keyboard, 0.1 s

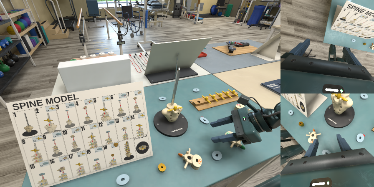R 279 415 300, -64 73 24, 35 -1 94, 61. L -387 145 136, 0 100 0, 95 0 31, 110. Base. Head -18 38. Camera 525, 0 62 79, 100 0 0

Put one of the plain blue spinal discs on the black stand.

R> d7 f14 s9 e4
